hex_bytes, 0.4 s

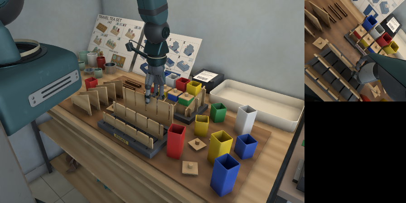R -16 377 634, -35 81 -47, 48 59 65, 0, tips 19 56 118, 23 68 102, 3 69 107. Base. Camera 498, 0 51 86, 100 0 0

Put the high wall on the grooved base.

80F8238378027EB7ECFFF800800800800800800800800800800800800
